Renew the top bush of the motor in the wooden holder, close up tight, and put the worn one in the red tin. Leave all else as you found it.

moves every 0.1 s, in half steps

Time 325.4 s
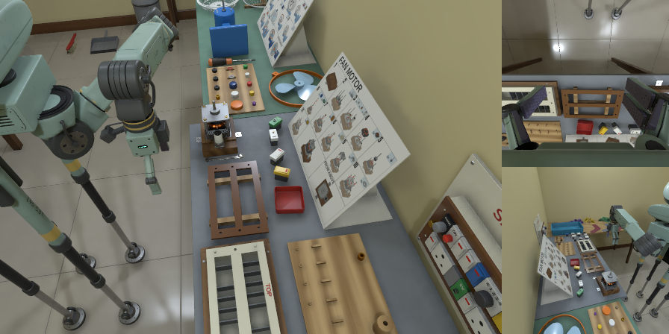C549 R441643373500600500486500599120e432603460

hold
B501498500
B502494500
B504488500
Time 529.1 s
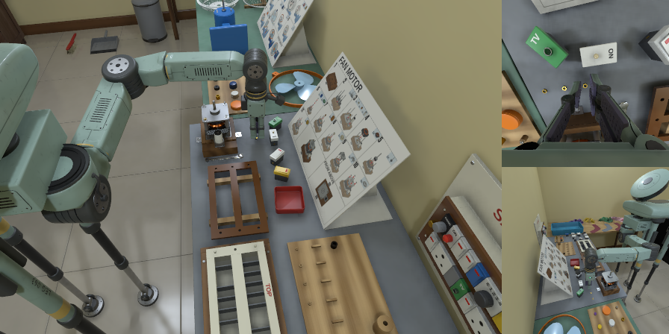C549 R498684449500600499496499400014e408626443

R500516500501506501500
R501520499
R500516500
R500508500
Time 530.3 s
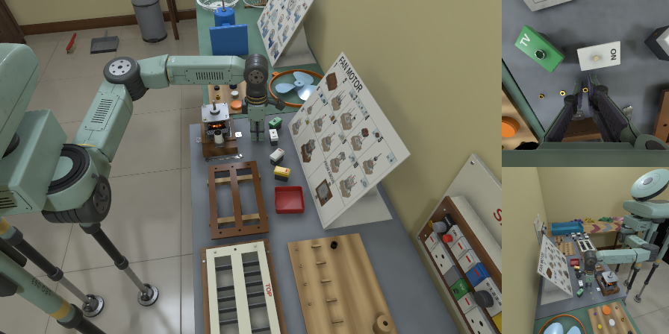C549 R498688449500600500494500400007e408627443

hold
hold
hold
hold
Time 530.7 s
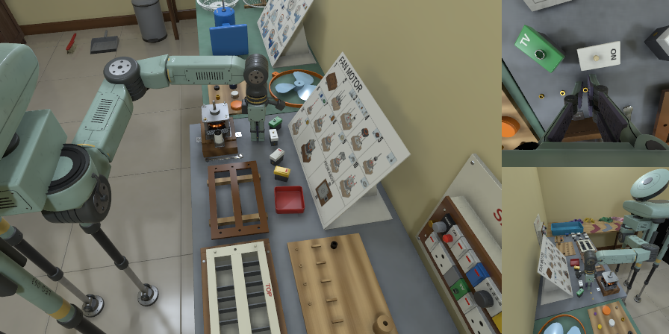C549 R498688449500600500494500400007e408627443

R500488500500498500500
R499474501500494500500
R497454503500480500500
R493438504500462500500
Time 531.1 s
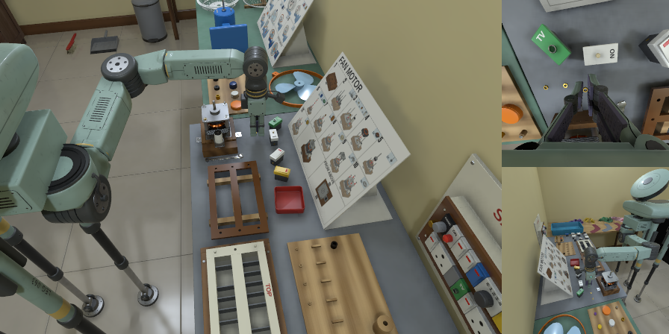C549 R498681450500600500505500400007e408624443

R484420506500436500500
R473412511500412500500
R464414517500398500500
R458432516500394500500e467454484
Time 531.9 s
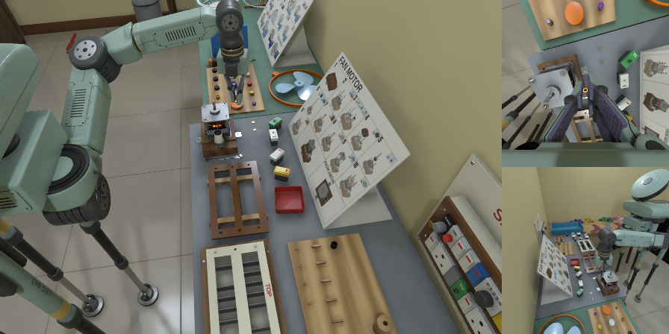C549 R481653457500600500600500500007e395610439

R457476521500390500500e468498497
R459484518500390500500e470504500
R462492515499390501500e470500497
R468504513499396501500e474488492
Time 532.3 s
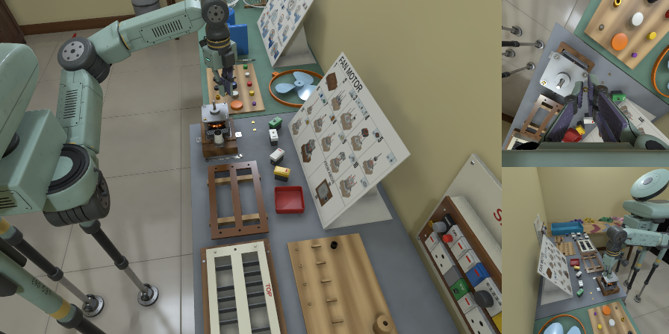C549 R473650461500600500568500574007e388610438

R481516509501424501500e481490493
R493524504501458501500
R499518501499484501500
hold
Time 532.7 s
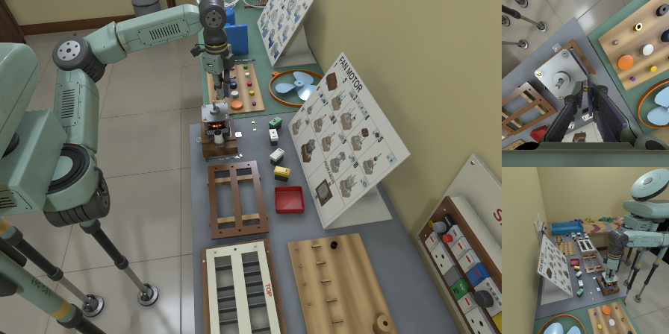C549 R471654462499600500544500590007e385609438

R500500500500500500500
hold
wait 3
R500502500
R499506501
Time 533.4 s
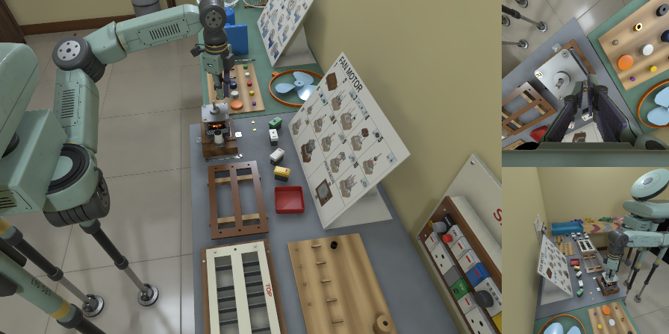C549 R471654461500600500544500590007e385609438

R499510501
R499512501
R501512501
R501510501
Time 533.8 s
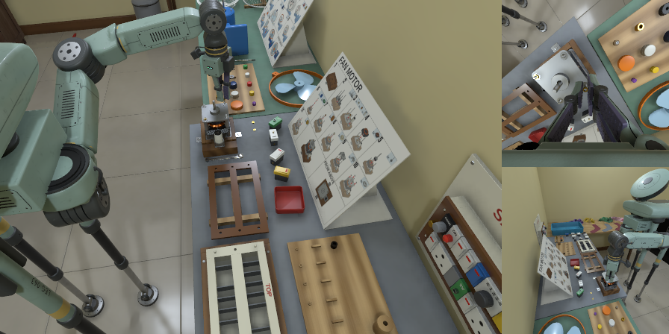C549 R471656462499600500544500590007e385610438

R500510500
R500510500
R500512500
R500512500
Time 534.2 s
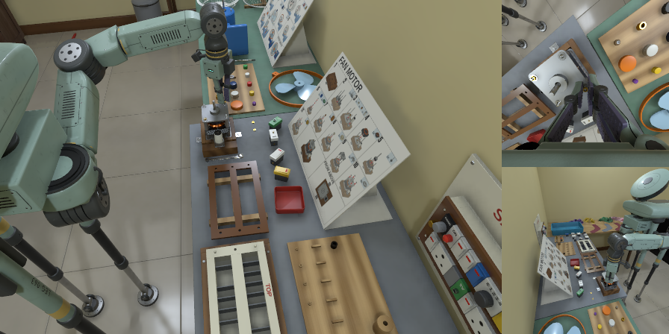C549 R471658462500600500544500590007e385611438

R500508500
hold
hold
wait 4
R503502500500548500500
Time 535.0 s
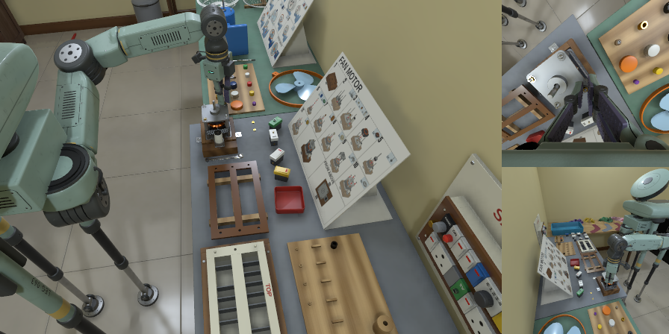C549 R471659462500600500544500590007e385612439

R504502502500598500500
R506502503499616499500
R507502502499618499500
R506502500500618500500
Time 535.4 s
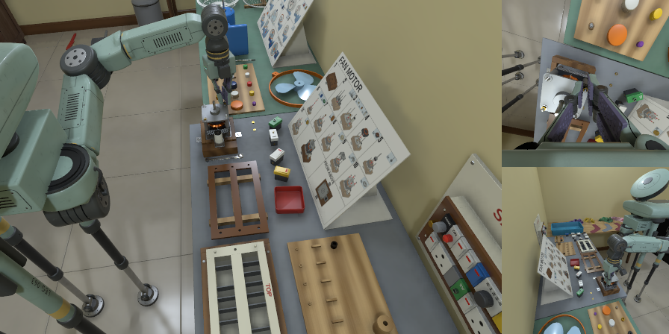C549 R472659463500600500595500532007e386617441

R507502499500620500500
R506502497500618500500e506500500
R507502496500618500500
R506502495500620500500
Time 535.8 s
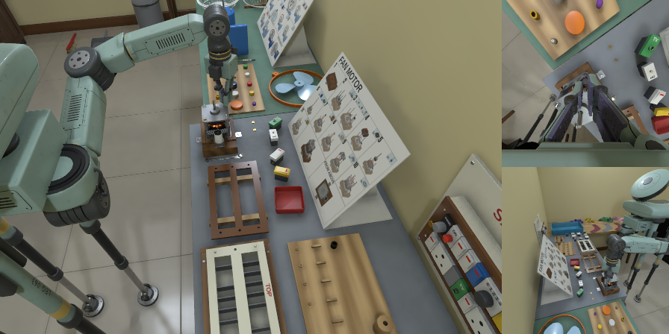C549 R473659462500600501585501447007e388619441

R505502493497618500500e503498500
R505502493499616501500e501494499
R503502492500618500500e500510503
R500502492499618499500e496498498
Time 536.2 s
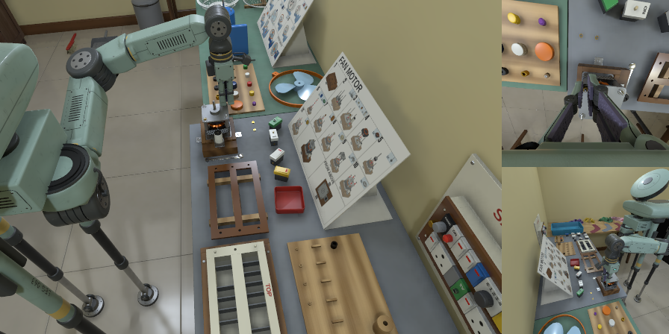C549 R474659461500600501512501401007e388619442

R499502493499618501500
R499502493499618501500
R496502493500616500500e494498500
R496502493500618500500e492490497
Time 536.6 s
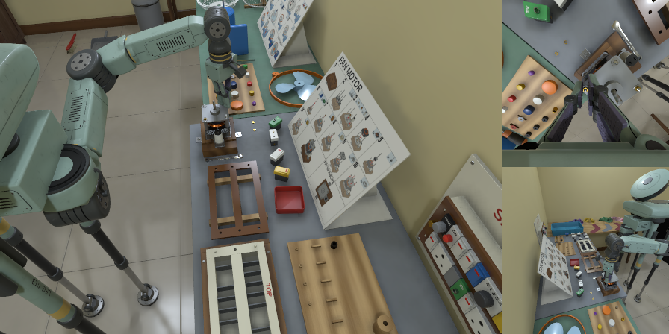C549 R473659460500600501439500421007e387619441

R496502496499610501507e496506501
R497502497497570500500
hold
hold
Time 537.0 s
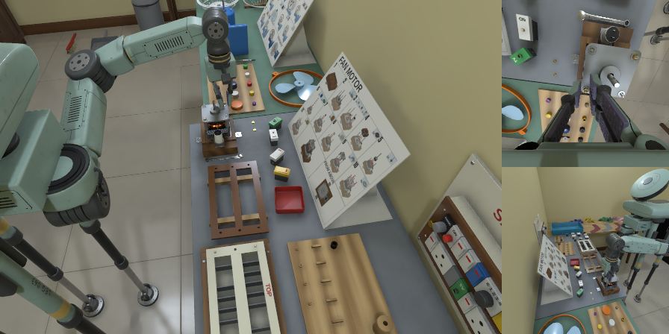C549 R473660459501600500404501473014e387620442

R500500500500492500500
R501502501500454500500
R503502503500412500500
R504500504500394500500
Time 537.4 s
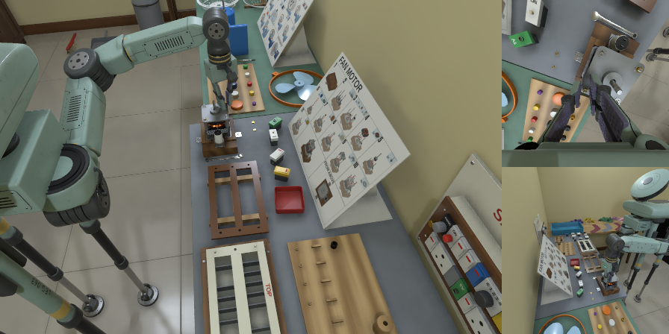C549 R473660460500600500419500442014e387619441

R505498506500390500500
R503500506500390500500
R503500506500388500500
R500500506500390500500
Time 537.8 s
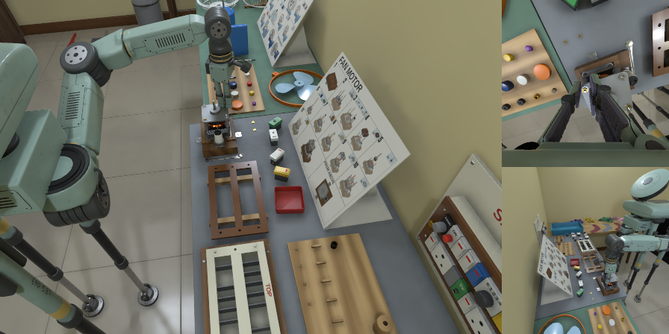C549 R474660461500600500488500401014e387613439

R500500506500388500500
R497500506500388500500e497496497
R497500506501388499500
R496500504501390499500e494502500
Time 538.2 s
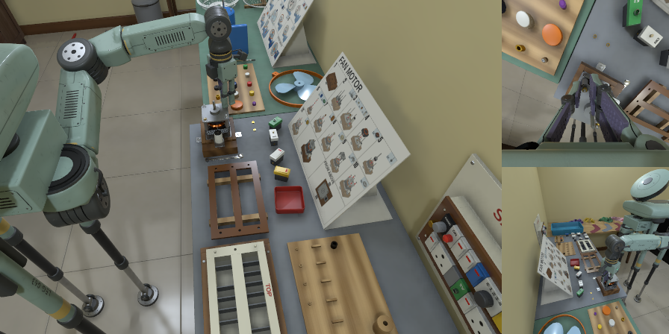C549 R473660462500600500567500426014e387610438

R494498503500392500500e497506503
R494500503500390500500
R496502501500390500500e494502500
R494500500500390500500
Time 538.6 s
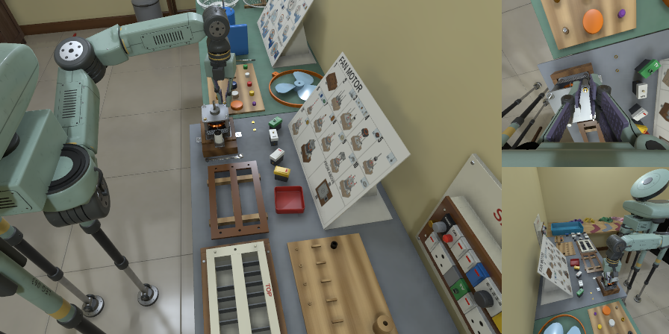C549 R472660462500600500600500499014e386610438

R494500500500390500500e493504501
R494500497500388500500e494506503
R496500496500390500500e493500498
R496500496500388500500e494504500
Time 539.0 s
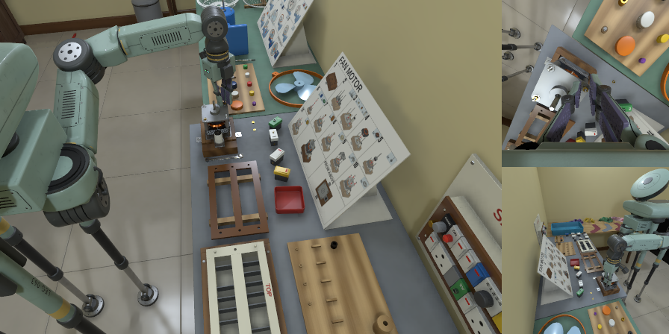C549 R471660462500600500568500573014e385610438

R496500496500396500492
R499500499500438500500
R501500499500478500500
R501500499
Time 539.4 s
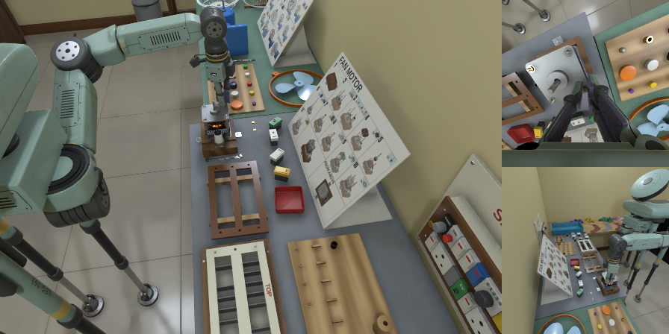C549 R471660461500600501524500597008e384609437

hold
hold
R500500500500508500497
R501500501500546500500
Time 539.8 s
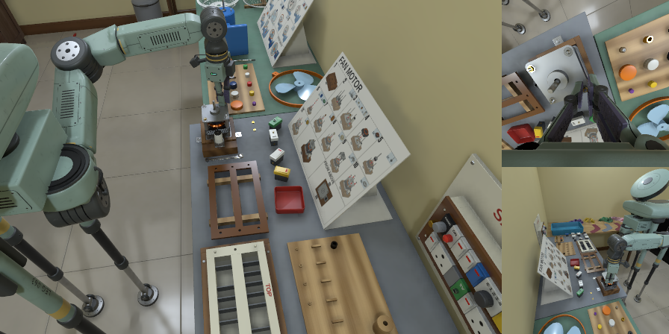C549 R471660461500600501526500596007e384609438

R503500503500588500500
R503500503500608500500e505536514
R504500504500612500500
R506500503499614501500
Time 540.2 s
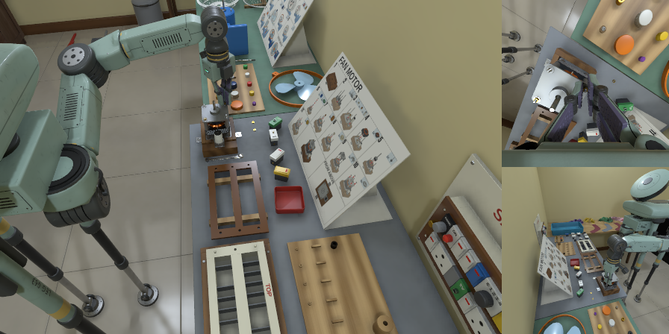C549 R471660462500600501577500563007e385616440

R507500502500614500500
R506500500499610499500
R507500499500612500500e506508503
R506500497500612500500e504494499
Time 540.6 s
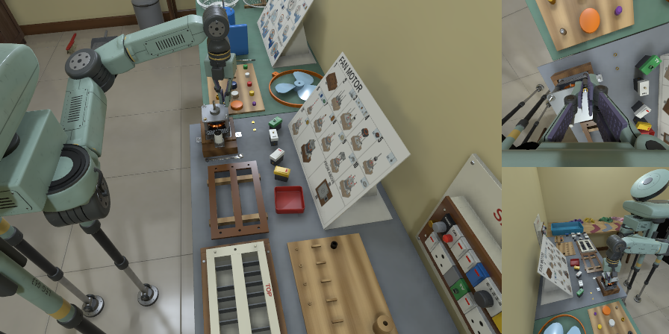C549 R473660462500600500596500473007e387619441

R506500497500610500500
R504500496500608500500e503508503
R503500494499610499500e501492499
R503500494500612500500
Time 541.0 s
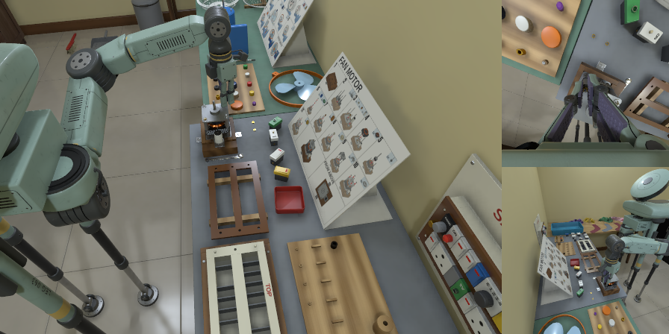C549 R473660462500600500545500411007e388619441

R502500493500612500500
R502500493499612501500e499498499
R499500493499610501500
R499500493500612500500e496506501
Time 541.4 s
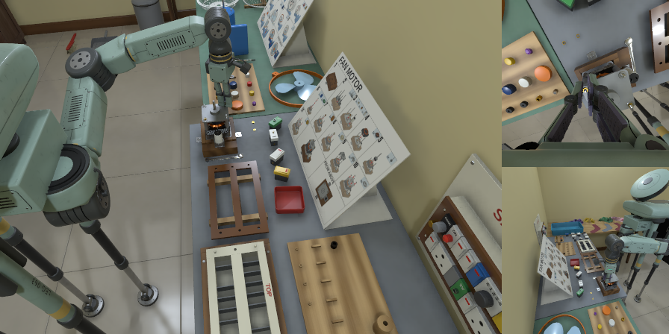C549 R474660461500600501463500407007e388619442

R497500494500610500500e494492497
R496500496499612501500e494492497
R496500496499604501507
R497500497500562500500
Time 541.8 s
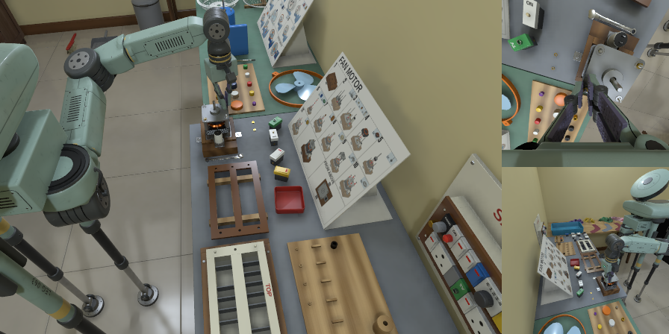C549 R473660460500600500407500464008e387620442

R499500499500522500500
hold
hold
hold
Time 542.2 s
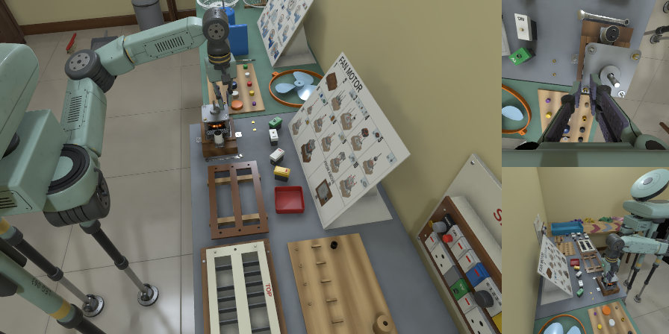C549 R473660459500600500404500473014e387620442

R501500501500452500500
R504500502500406500500
R504498504500390500500
R504498504500390500500
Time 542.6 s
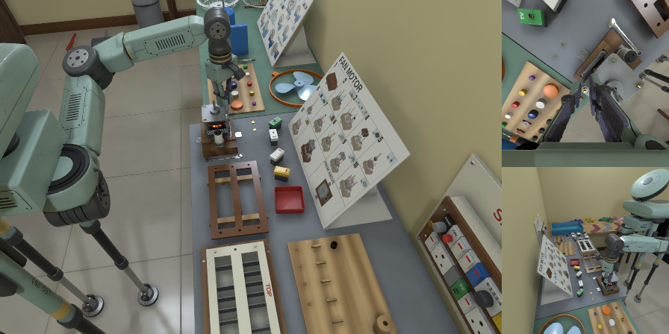C549 R473660460500600500441500419014e387617441

R503500506500390500500
R503500506501390499500
R500500506501390499500
R498500507500392500500e497486494
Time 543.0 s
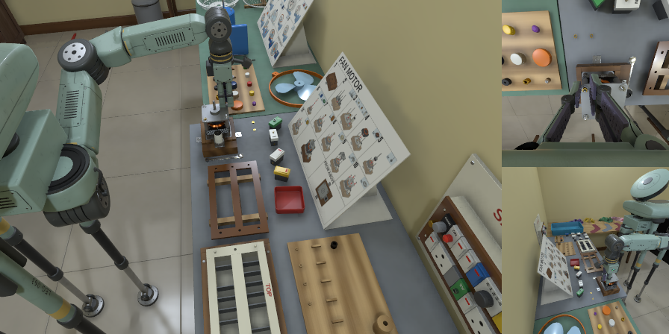C549 R474660461500600500520500402014e387611439

R498500507499390499500e499498499
R498500504500390500500
R496500504500388500500e494502500
R494498503501390499500e494504503
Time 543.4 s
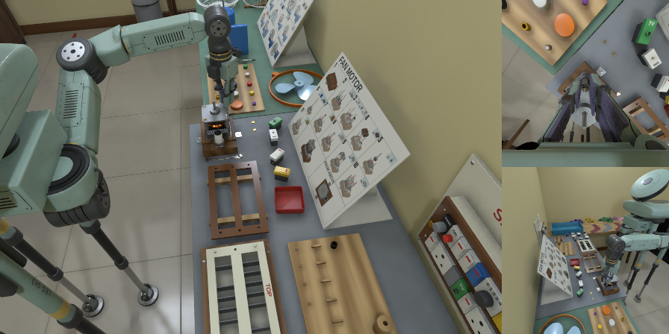C549 R473660462500600500580500440014e387610438

R494500503500388500500e493496498
R496500501500390500500e497502500
R494500500500390500500
R493500498500388500500e493506501
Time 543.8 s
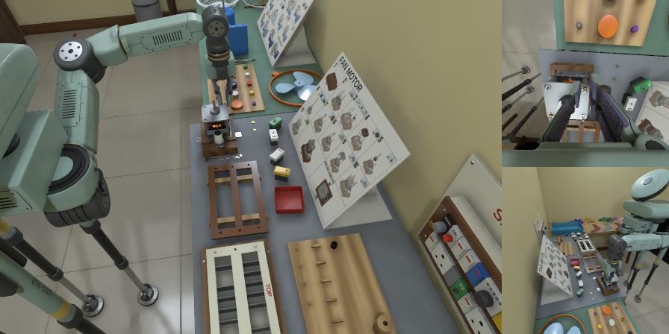C549 R472660463500600500595500530014e386610438

R494500497500388500500e493504501
R496502496500390500500e496504501
R496500496500388500500e494502500
R496500496500398500492
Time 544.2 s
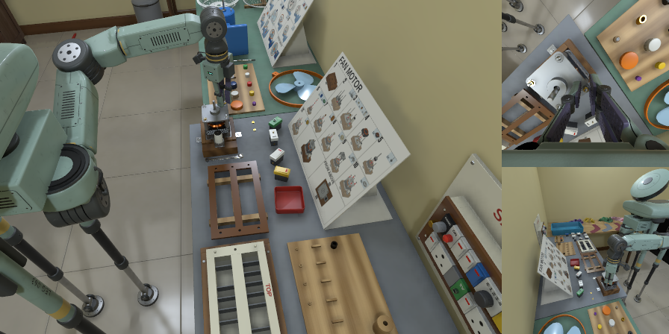C549 R471660462500600500542500591014e384611438

R499500499500438500500
R500500500500478500500
hold
hold
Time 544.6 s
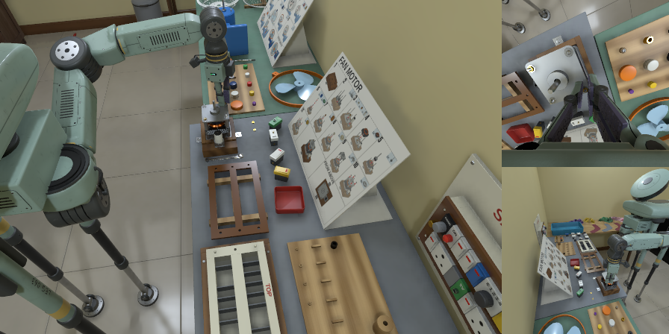C549 R471660461500600501524499597008e384609437

R501500499500500500497
R501500499500508500500
R501500501500546500500
R503500503500588500500
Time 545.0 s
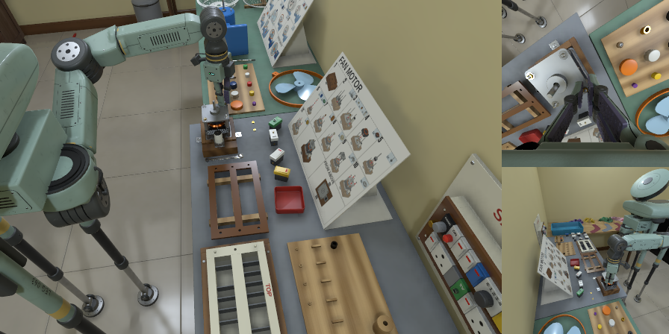C549 R471660462500600501546499589007e384610438

R504500504499610501500
R506500503499612501500e509534513
R506500500500610500500
R506500500500610500500
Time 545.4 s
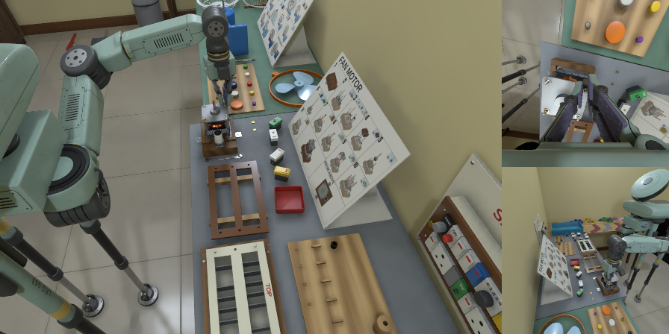C549 R472660463500600500594500535007e386616440

R507500499500612500500
R506500497499614499500
R506500497499610499500e503498500
R504500496500610500500
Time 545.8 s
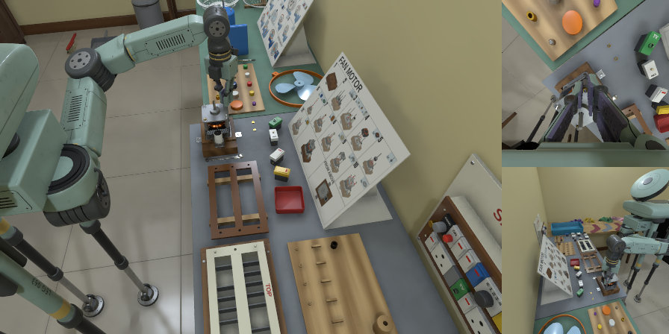C549 R473660462500600500584500445007e387619441

R503500494500610500500
R503500494499614501500e501496499
R502500493500614500500
R502500493500610500500
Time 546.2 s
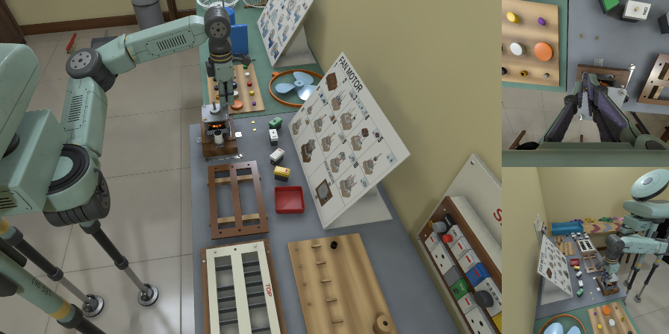C549 R474660461500600500514500401007e388619442

R499500493500610500500e500498500
R499500493500610500500e496486496
R497500494500610500500
R496500496500612500500e497500500
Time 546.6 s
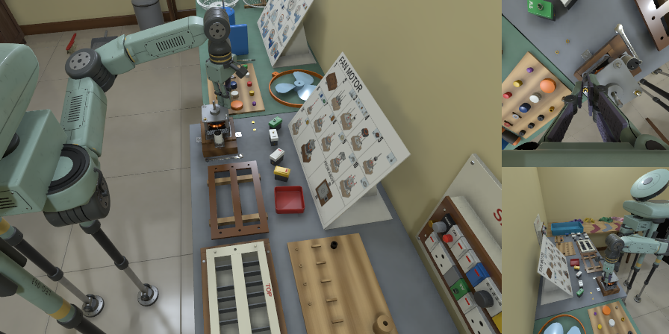C549 R473660460500600500437500423007e387619442

R496500496500610500500e494492497
R494500497500604500507
R496500498500564500500
R499500499501522501500
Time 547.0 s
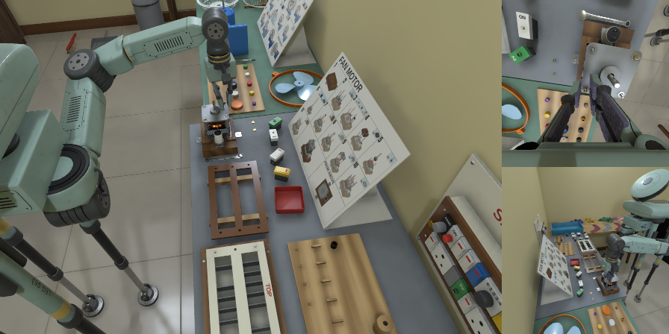C549 R473660459501600500404501472014e386620441

R500500500
R500500500500492500500
R501500501500454500500
R506500503500412500500
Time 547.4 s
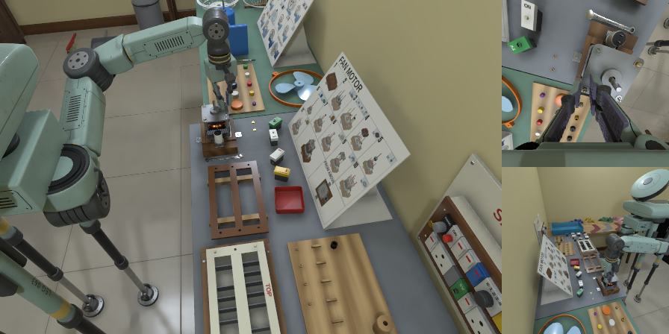C549 R473660460500600501413500450014e386619441

R506498503500394500500
R504500504499390499500
R503500506499390499500
R501500507500388500500
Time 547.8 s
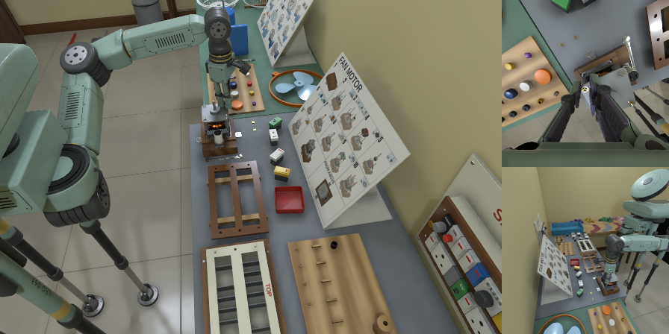C549 R474660461500600500478500403014e387614440

R500498506500388500500
R498500504500388500500e500492497
R498500507500390500500
R498502507500388500500e497494497
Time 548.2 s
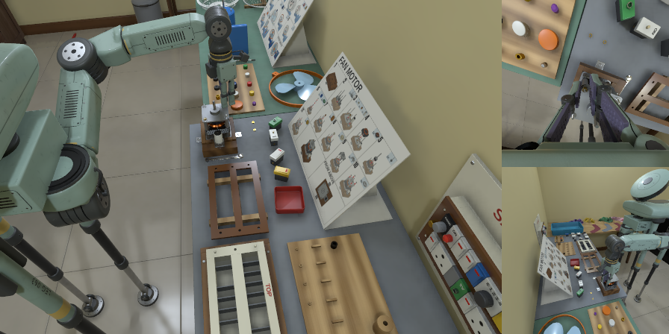C549 R474660462500600500558500419014e387610438

R496500504500388500500e496506501
R494500503500390500500
R494500503500390500500e494500500
R494498500500390500500e494506503
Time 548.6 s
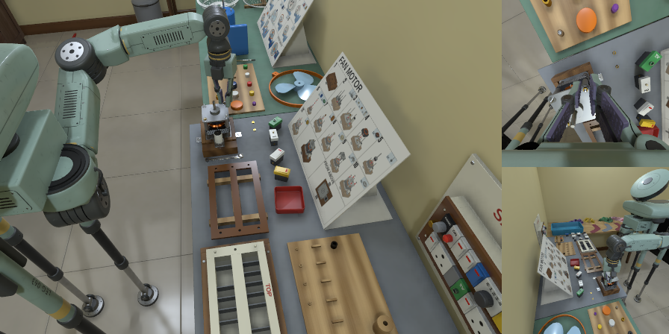C549 R472660462500600500599500488014e386610438

R494500500500388500500e494500500
R494500500501388501500e494504500
R494500497500390500500
R496502496500390500500e493498498
